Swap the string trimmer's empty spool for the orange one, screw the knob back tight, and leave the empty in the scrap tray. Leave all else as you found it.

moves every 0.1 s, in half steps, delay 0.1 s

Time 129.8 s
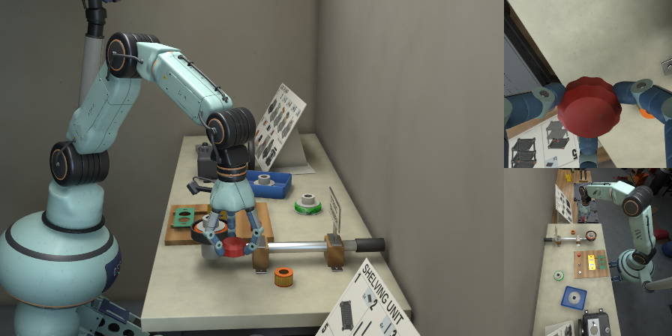C519 R489638525500600500581500559046t500470646i527516646m473516646e432548587

R489462530502464500500
R489476530502464502500
R489482530500464502500
R489488532500466500500
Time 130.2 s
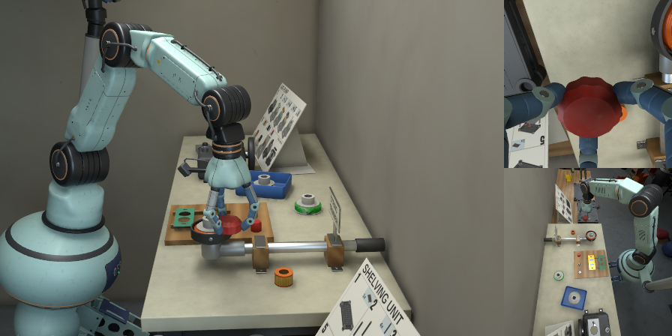C519 R486628533500600500559500581046t500470646i527516646m473516646e428543593

R489490532500464500500
R489494530500464500500
R489498530502464500500
R489498530502464500500
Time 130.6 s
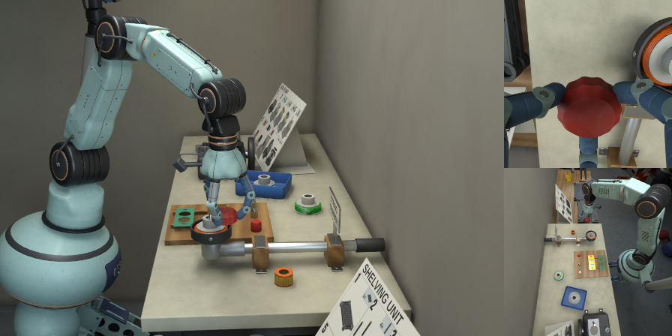C519 R484626540500600499535500594046t500470646i527516646m473516646e424540598

R489498530500464500500
R489500532500464500500
R489498530500466500500
R489498530500466500500
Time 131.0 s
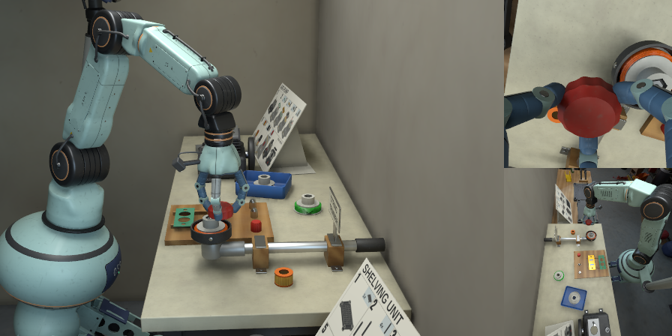C519 R482626546500600500511500599046t500470646i527516646m473516646e421537603

R489500530500464500500
R489500530502464502500
R489500530502464500500
R489502530500464500500
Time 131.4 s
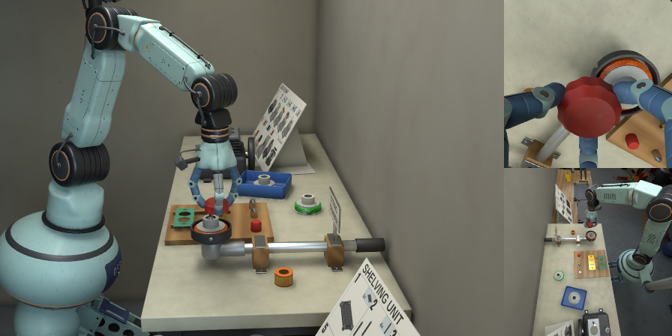C519 R479626553500600500480500598046t500470646i527516646m473516646e417535607

R489502532500464500500
R489504532500464500500
R489504530500466500500
R491508530500466500500
